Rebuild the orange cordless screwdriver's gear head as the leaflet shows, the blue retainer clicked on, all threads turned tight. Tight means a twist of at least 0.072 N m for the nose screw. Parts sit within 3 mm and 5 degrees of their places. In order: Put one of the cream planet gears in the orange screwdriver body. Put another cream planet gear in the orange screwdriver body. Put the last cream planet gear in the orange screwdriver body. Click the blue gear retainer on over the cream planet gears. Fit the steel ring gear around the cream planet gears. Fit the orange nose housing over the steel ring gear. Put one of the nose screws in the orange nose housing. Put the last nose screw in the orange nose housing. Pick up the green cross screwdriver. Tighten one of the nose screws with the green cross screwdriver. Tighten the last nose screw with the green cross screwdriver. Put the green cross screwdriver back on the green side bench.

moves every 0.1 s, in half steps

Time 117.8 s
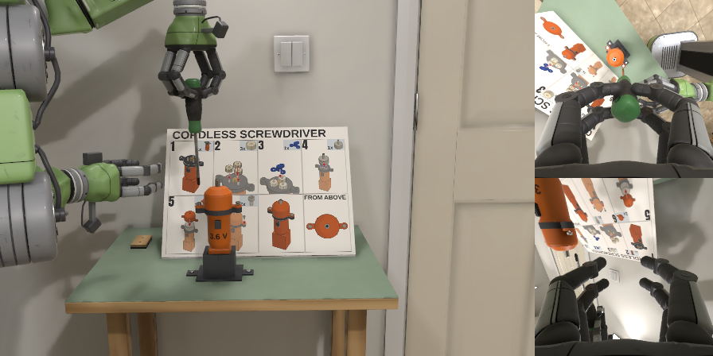C512 R438551506557506582418500557048t518468647i518532647m482532647r482468647e431537384 L464515504500600500434500425010t519515631i518490632m482488630r482510632e395478480

hold
L496498499500498500500
Li500522484m500518491r500480488
hold
hold
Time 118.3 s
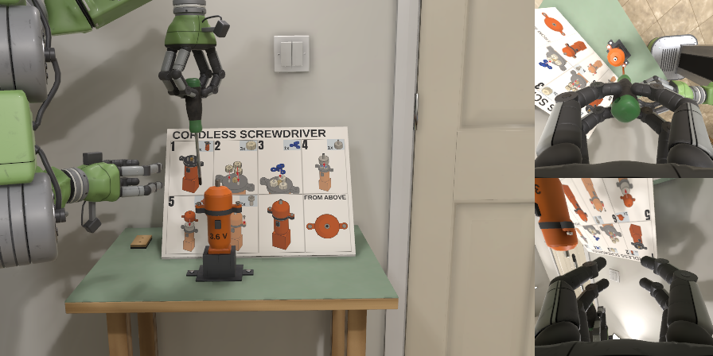C512 R438551506557506582418500557048t518468647i518532647m482532647r482468647e431537384 L464514504500600500436500423010t519515631i518490632m482488632r482510633e395478480

hold
L496502497m500518489r500480486
L497510495
L497524495
L497532495e498524498
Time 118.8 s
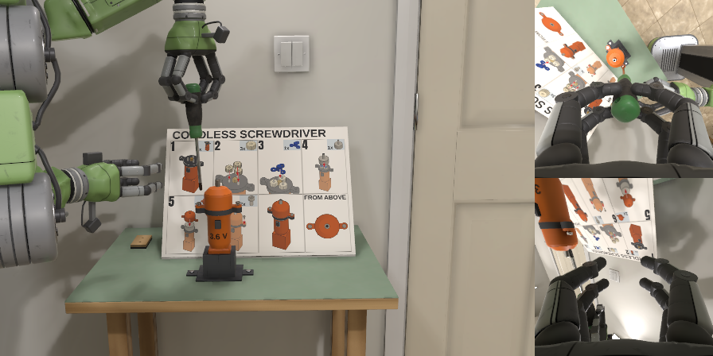C512 R438551506557506582418500557048t518468647i518532647m482532647r482468647e431537384 L464518503500600500436500423010t519515631i518490632m482488632r482510633e395481480

L496532497e496518497
L496522497e498510500
L496514499e498506500
L496508499500508500500
L496504499500544500500
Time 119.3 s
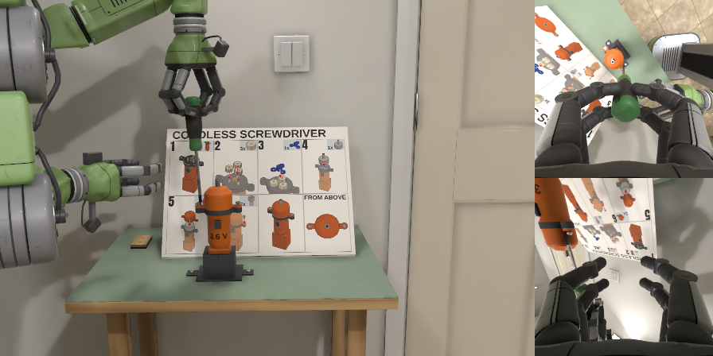C512 R438551506557506582418500557048t518468647i518532647m482532647r482468647e431538384 L464523503500600500432500427010t519515631i518490632m482488632r482510633e394484480

L496502499500584500500
L496502501500606498500
L495500503500610498500
L495500503502610500500e498492500
L496498501502610500500
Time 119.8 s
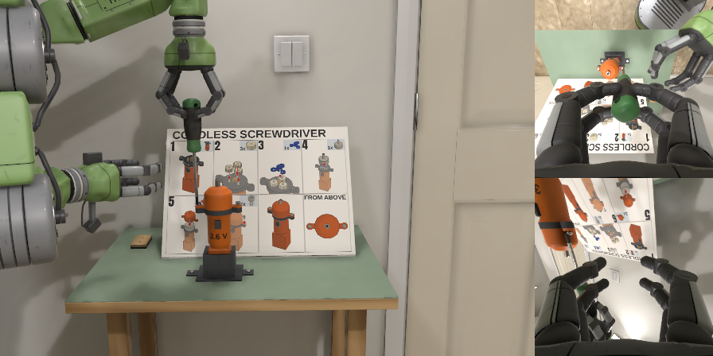C512 R438551506557506582418500557048t518468647i518532647m482532647r482468647e431538384 L463524504500600500401500512010t519515631i518490632m482488632r482510633e393481480

L498498500500610500500e500498502
Re500502500 L498498502500608500500e502504502
L498500502500608500500e502504502
L498498502500608500500e502498502
L500498502500608500500e502496502
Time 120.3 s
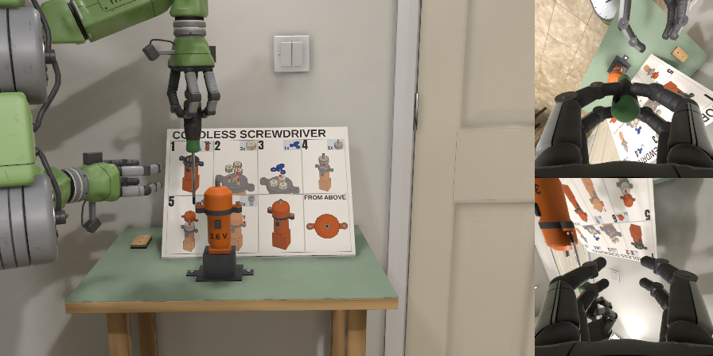C512 R438551506557506582418500557048t518468647i518532647m482532647r482468647e431538384 L463524504500600500454500589010t519515631i518490632m482488632r482510633e393481480

L500498502500608500500e502500502
L500498500500610498500i501521484m501518488r501480486e502500500
L500498500500608498500e500500500
L500498498502608500500e502498500
L500498498502608500500e502502500
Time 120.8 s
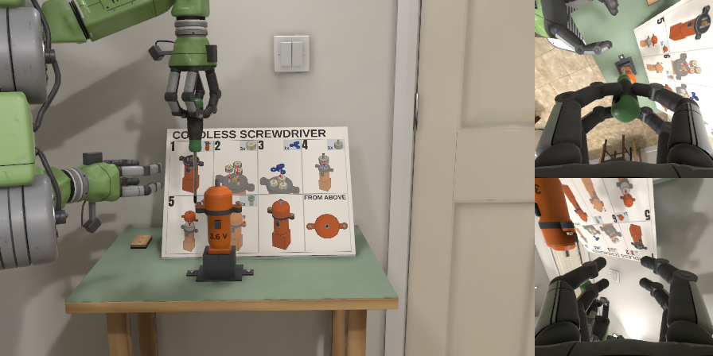C512 R438551506557506582418500557048t518468647i518532647m482532647r482468647e431538384 L464524504500600500548500588010t519515631i518490632m482488632r482510633e393480480

L500498498500608500500e502502500
L498498498500608500500
Re500498500 L498498498500608500500e502500500
L498498498500608498500e502506500
L498498498500610498500e502504500
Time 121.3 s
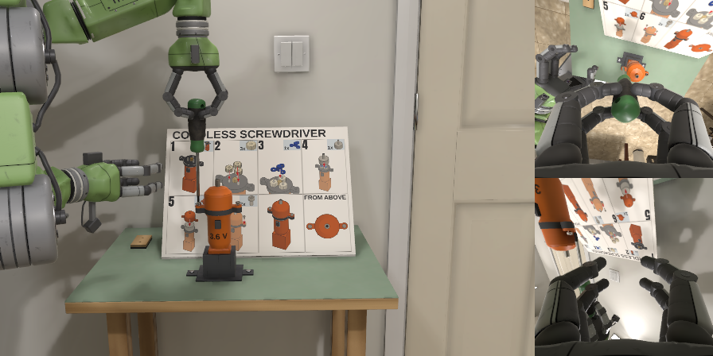C512 R438551506557506582418500557048t518468647i518532647m482532647r482468647e431538384 L465524504500600500599500511010t519515631i518490632m482488632r482510633e394480480

L499498496500610498500e500500500
L499498496500610500500e502500498
L496498497500600500500
Re500498500 L496498497500566500500e500500500
hold
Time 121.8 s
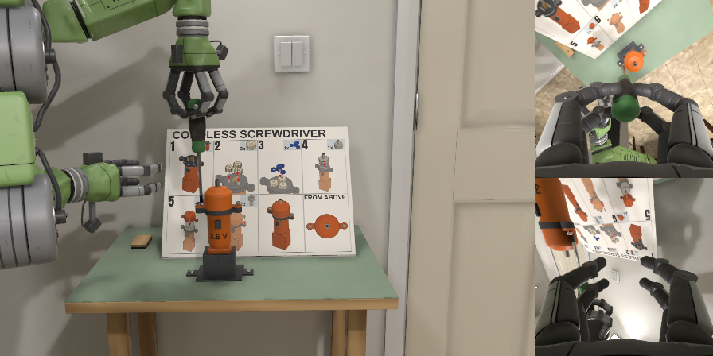C512 R438551506557506582418500557048t518468647i518532647m482532647r482468647e431538384 L465524503500600500578500437010t519515631i518490632m482488632r482510633e394480480

hold
hold
L498498500500494498500
L498498500500488500500
L496496499500490500500
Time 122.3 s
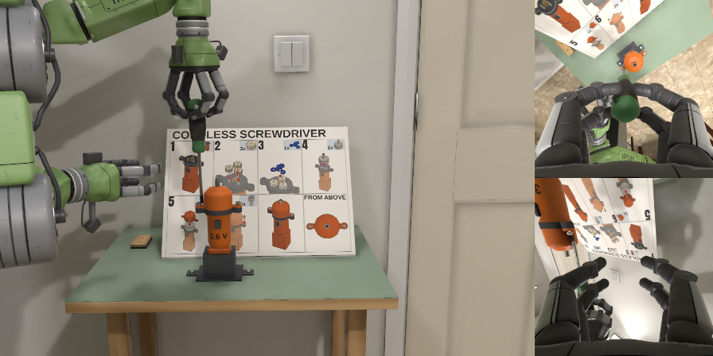C512 R438551506557506582418500557048t518468647i518532647m482532647r482468647e431538384 L465524504500600500581500441010t519515631i518490632m482488632r482510633e394481480

L496494499
L496490499t499487492i501521484m501519487r501480485
L498486500
L498476500
L498470500500498500500
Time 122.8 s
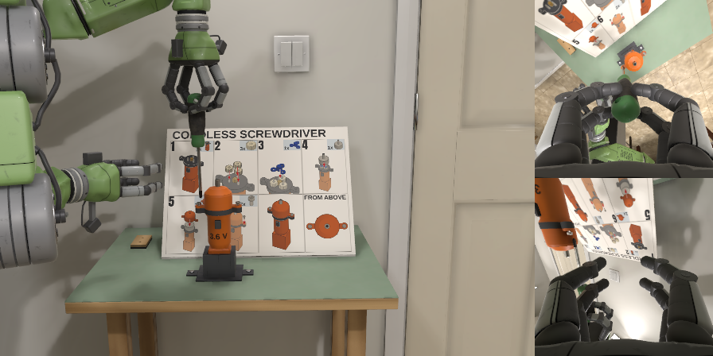C512 R438551506557506582418500557048t518468647i518532647m482532647r482468647e431538384 L465520504500600500581500442010t519516631i518490632m482488632r482510633e394479480

L498474500500484500500
L496484499500464500500
L496488499500436500500
L496488497500414500500
L496488497500402500500
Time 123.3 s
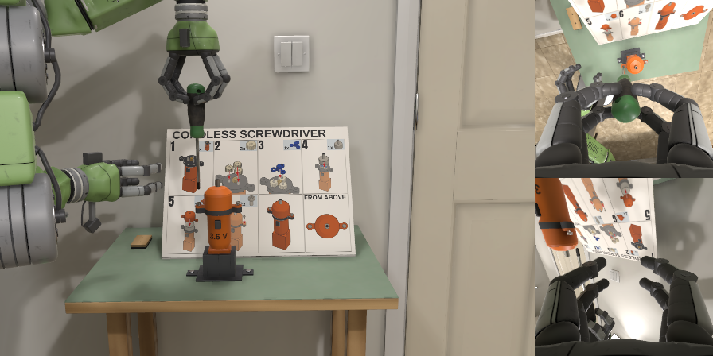C512 R438551506557506582418500557048t518468647i518532647m482532647r482468647e431538384 L465517503500600500599500489010t519516631i518490632m482488632r482510633e395478480

L496488499500400500500e506502501
L496488499500400500500e504494501
L498488500500400500500e504490501
Re500500500 L496488497500400500500e502490500
L496488497500398500500e504494501
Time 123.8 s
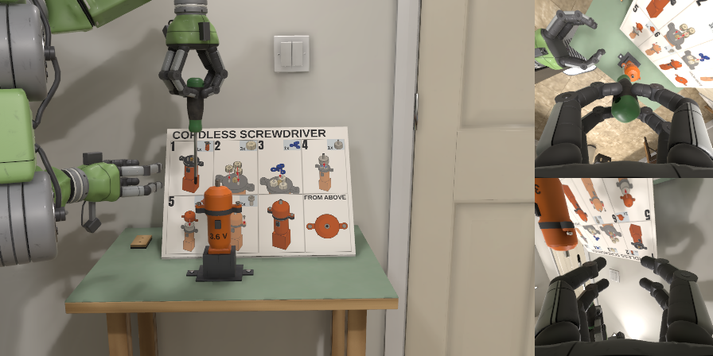C512 R438551506557506582418500557048t518468647i518532647m482532647r482468647e431537384 L464514503500600500570500571010t519516631i518490632m482488632r482510633e395478480

L496488497500398500500e504496501
L496488499500398500500e504492503
L496488499500400500500e502490502
L496488499498400500500e504494503
Re500504500 L496490499498398500500e500492502
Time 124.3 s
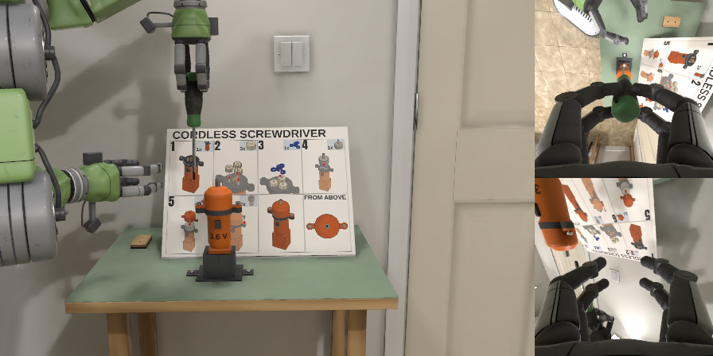C512 R438551506557506582418500557048t518468647i518532647m482532647r482468647e431537384 L464512503500600500486500599010t519516631i518490632m482488632r482510633e396476480

L496488499500398500500e502492500
L496488499500400500500e502492500
L496488497500400500500e502494500
L496488497500398500500e502492500
Re500500500 L496490499500398500500e500490500
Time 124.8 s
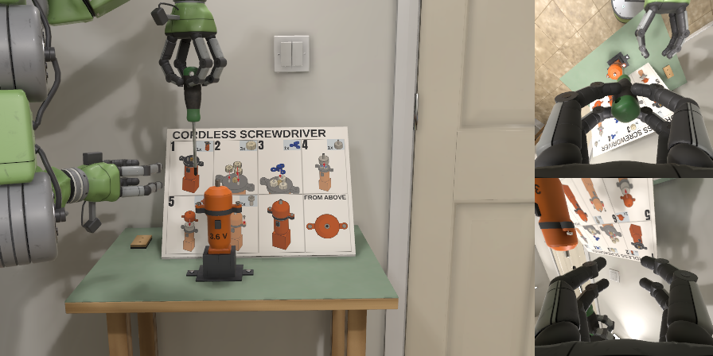C512 R438551506557506582418500557048t518468647i518532647m482532647r482468647e431537384 L464509503500600500413500550010t519516631i518490632m482488632r482510633e396474480

L496496499500400500500e498496500
L494502499500400500500
L496504497498400500500
L496508499500398500500
L496510499500400500500
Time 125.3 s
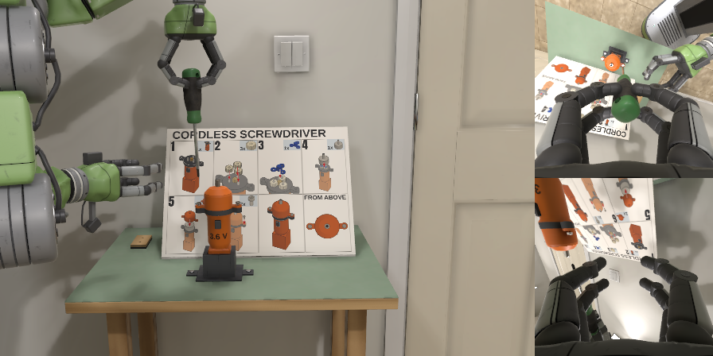C512 R438551506557506582418500557048t518468647i518532647m482532647r482468647e431538384 L464510503500600500407500463010t519516631i518490632m482488632r482510633e396475480

L496508497500404500500
L496506497500422500500
L498506500500448500500
L498506500500474498500
L498504500500490498500
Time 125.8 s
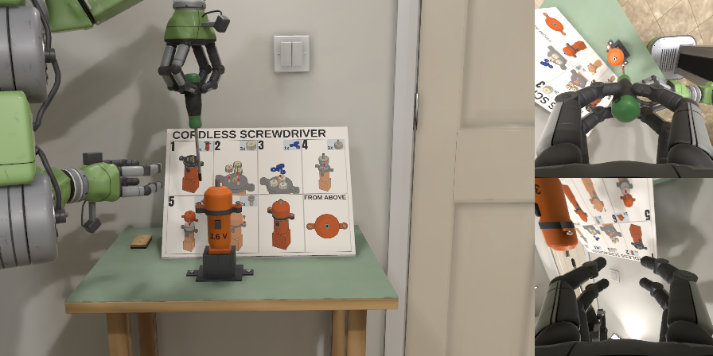C512 R438551506557506582418500557048t518468647i518532647m482532647r482468647e431538384 L464513503500600500437500422010t519516631i518490632m482488632r482510633e396478480

Li501521485m501519486r501480485
L496498499
hold
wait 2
L496504499e500498500
L494510501e498500502
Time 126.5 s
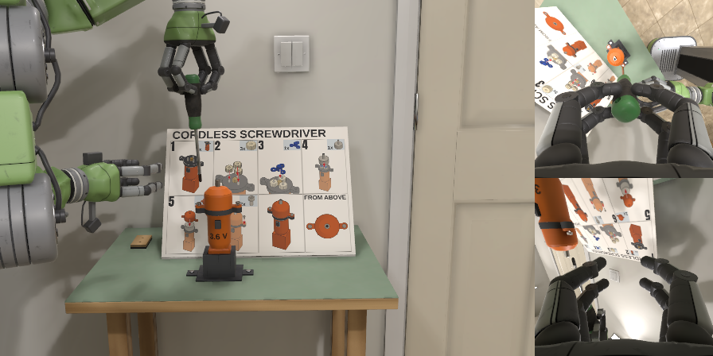C512 R438551506557506582418500557048t518468647i518532647m482532647r482468647e431537384 L464513503500600500437500422010t519516631i518490632m482488631r482510633e395478480

L493514503e496504501
L493516503e498508502
L493524503e496516501
L493534503500500500500
L494530501
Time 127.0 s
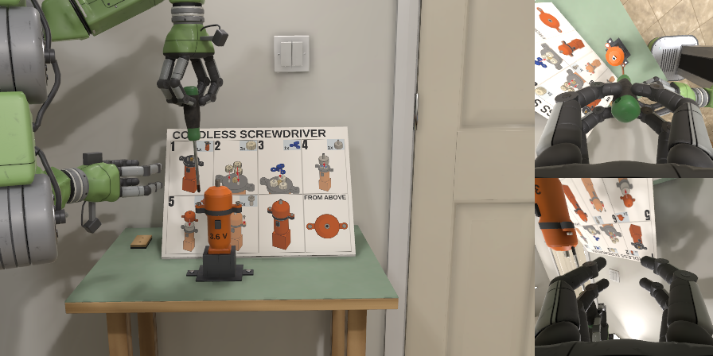C512 R438551506557506582418500557048t518468647i518532647m482532647r482468647e431538384 L463519504500600500437500422010t519516631i518490632m482488631r482510633e394482480

L496522499
L498514500
L498510500500508500500
L498504502500544500500
L500502502500584500500
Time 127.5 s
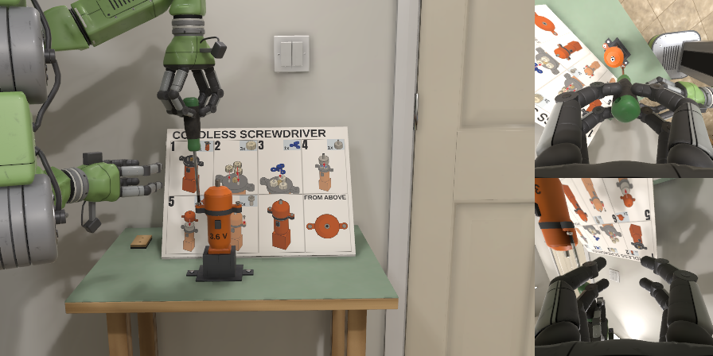C512 R438551506557506582418500557048t518468647i518532647m482532647r482468647e431538384 L463523504500600500428500430010t519516631i518490632m482488631r482510633e393484480

L501500504500606498500
L502500502500610498500
L502500502500610500500
L502500500500608500500e502490500
L504500501500608500500e504500501
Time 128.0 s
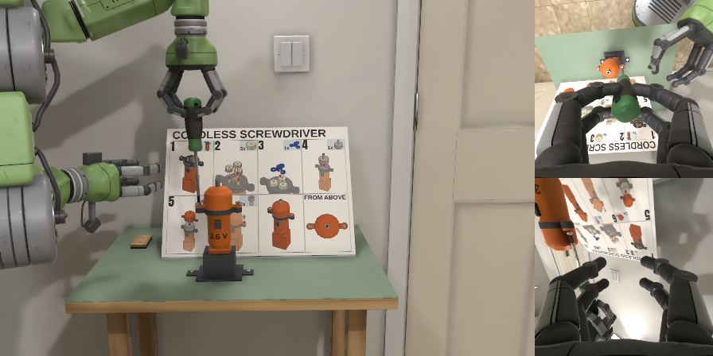C512 R438551506557506582418500557048t518468647i518532647m482532647r482468647e431538384 L464524505500600500402500519010t519516631i518490632m482488631r482510633e393480480

L504500499500606500500
Re500498500 L503500496500606500500e506500501
L501500496500606498500
L501500496500608498500e500502498
L501500496500608500500e502500498
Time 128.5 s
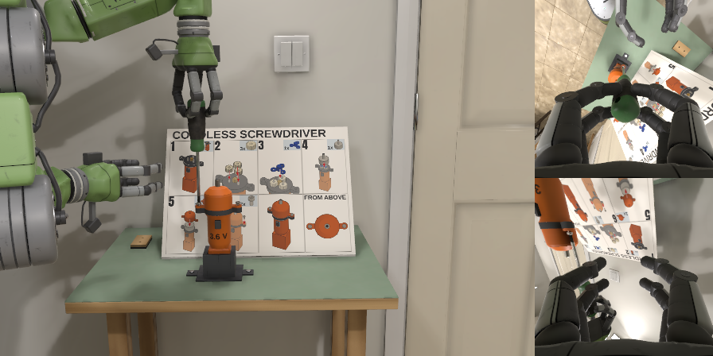C512 R438551506557506582418500557048t518468647i518532647m482532647r482468647e431538384 L465524505500600500460500592010t518516631i518490632m482487631r482510633e394480480

Re500500500 L501500494500606500500e504506499
L501500494500606500500e500504498
L499500494500608500500e498502498
L497500493500608500500e496500497
L495500493500606498500e496502497
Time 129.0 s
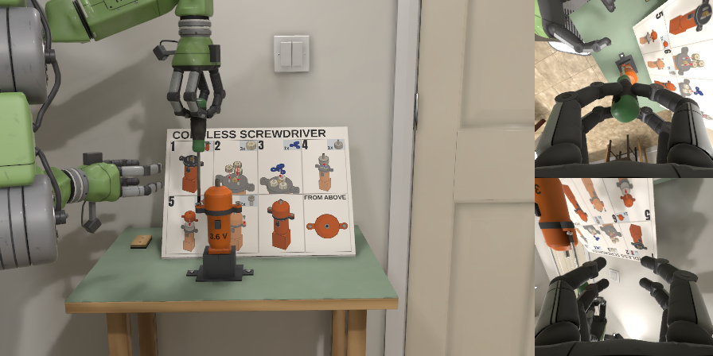C512 R438551506557506582418500557048t518468647i518532647m482532647r482468647e431538384 L466524503500600500552500585010t518516631i518490632m482487631r482510633e395480480

L495500493500606498500e496502497
L495500495500606500500e498502498
L493500495500608500500e498504500
L492500497500608500500e494504499
L492500497500606500500e496500499
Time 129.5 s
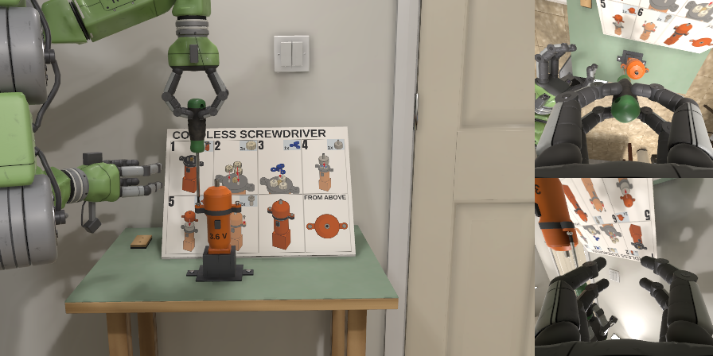C512 R438551506557506582418500557048t518468647i518532647m482532647r482468647e431538384 L465524502500600500600500507010t518516631i518490632m482487631r482510633e394481479

L492500497500606500500e496500499
L492500499500600500500e496502499
L494500499500564500500
L496500499500526500500
hold
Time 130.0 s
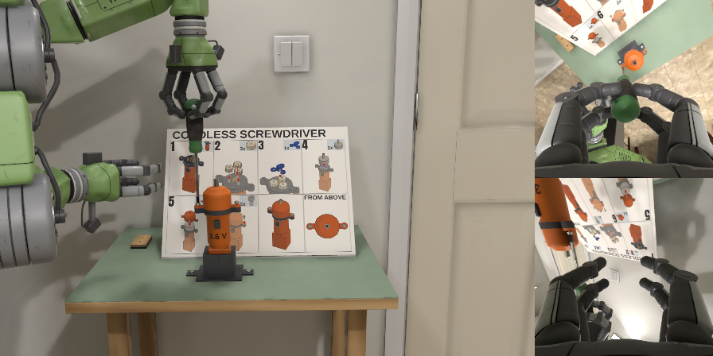C512 R438551506557506582418500557048t518468647i518532647m482532647r482468647e431538384 L464524502500600500582500443010t518516631i518490632m482487631r482510633e393480479

hold
L498496500500490500500
L498494500500474500500
L500494500498440500500
L502494500498408500500
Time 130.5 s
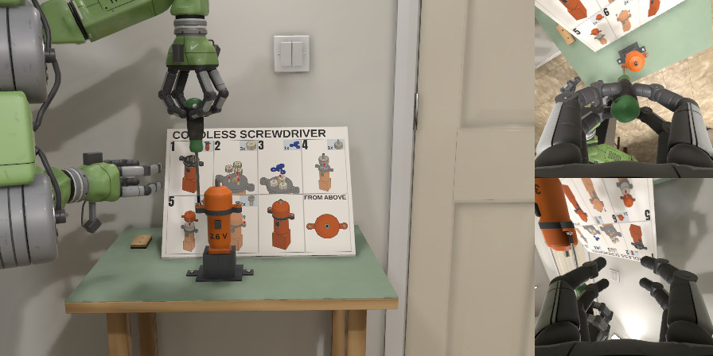C512 R438551506557506582418500557048t518468647i518532647m482532647r482468647e431538384 L464523502500600500592500461010t518516631i518490632m482487631r482510633e393481479

L502496500500392500500
L502498500500390500500e510508504
L502500502500390502500e508500503
L499498504500390502500e506496503
L499498504500388500500e504500503
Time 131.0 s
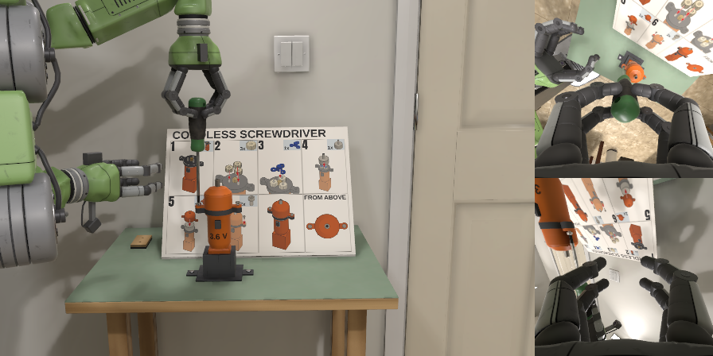C512 R438551506557506582418500557048t518468647i518532647m482532647r482468647e431537384 L465523503499600500584501555010t518516631i518490632m482487631r482510633e395483480

L499498506500388500500e502498502
L497498506500388500500e501498504
L497498506500388500500e500498502
L495498503500390500500e500500502
L493498503500388500500e502500502
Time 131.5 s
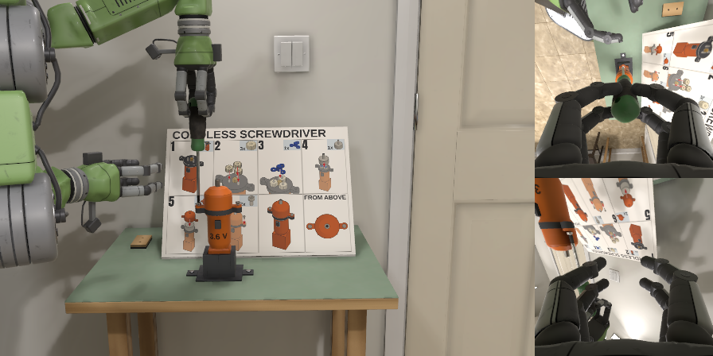C512 R438551506557506582418500557048t518468647i518532647m482532647r482468647e431537384 L465523504500600500499500600010t518516631i518490632m482487631r482510633e395483481

L493498503500388500500e498502502
L493498503500390500500e500498502
L492498501500388500500e498500502
L492498501500396500500e498500502
L494502501500432500500e498502502
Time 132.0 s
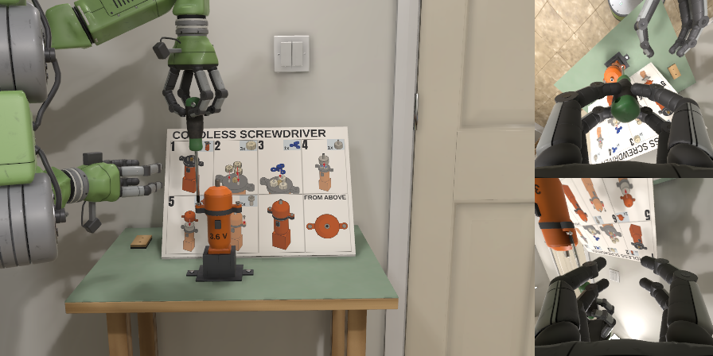C512 R438551506557506582418500557048t518468647i518532647m482532647r482468647e431537384 L464523505500600500416500555010t518516631i518490632m482487631r482510633e395484481

L496504499500480500500
L498506498500540500500
L502502498500586500500
L503502496500608500500
L503502496500612500500
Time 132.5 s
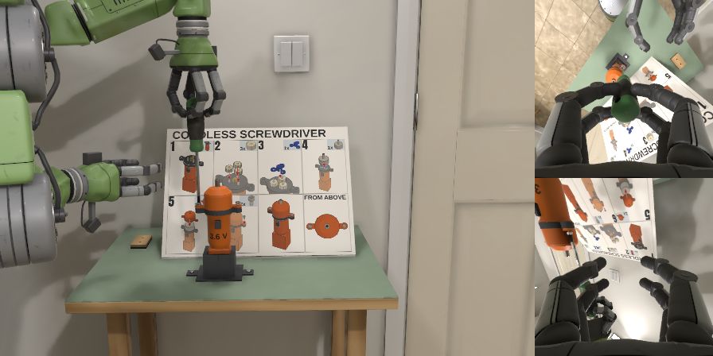C512 R438551506557506582418500557048t518468647i518532647m482532647r482468647e431537384 L465524505500600500442500582010t518516631i518490632m482487631r482510632e394481481

L501502494500612500500e498494498
L501500494500614500500e500502498
L499502494500612500500e500504498
L499502494500612500500e498504498
L497502493500612500500e498502498
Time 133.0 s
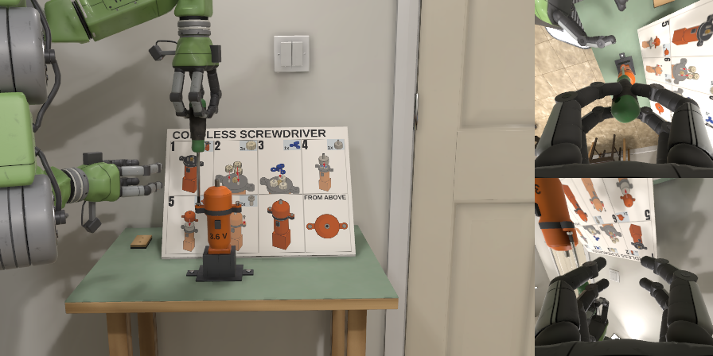C512 R438551506557506582418500557048t518468647i518532647m482532647r482468647e431538384 L465524504500600500537500593010t518516631i518490632m482487631r482510632e395480480

L495502493500612500500e496502497
L495502493500612500500e496504497
L495500495500612500500e496506499
L495500495500612500500
Re500498500 L493500495498612500500e496502499
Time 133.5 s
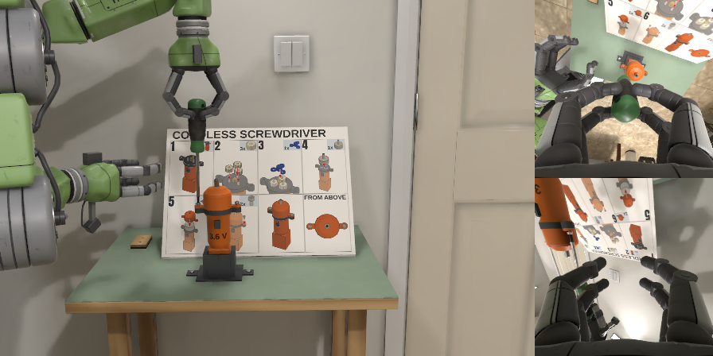C512 R438551506557506582418500557048t518468647i518532647m482532647r482468647e431538384 L465524503500600500598500518010t518516631i518490632m482487631r482510632e394480479

L492500497498612500500e496506499
L492502499500610500500e496506499
L492500499500610500500e494502499
L492500499500604500500e496502499
L494500501500568500500e496500499
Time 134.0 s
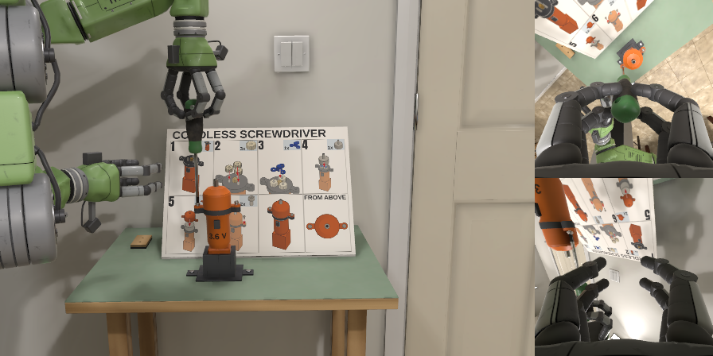C512 R438551506557506582418500557048t518468647i518532647m482532647r482468647e431538384 L464524502500600500570500428010t518516631i518490632m482487631r482510632e393481479

hold
hold
hold
L498496498500490500500
L498494498500474500500
